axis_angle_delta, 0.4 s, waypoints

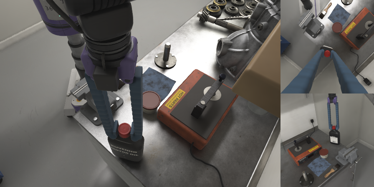R 899 373 220, 1 0 -100, 18 98 0, 38. Camera 1101 405 698, -56 4 -83, 7 100 0

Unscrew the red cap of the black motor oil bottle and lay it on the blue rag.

position: 0.0 0.1 0.3; gripper: 0.0
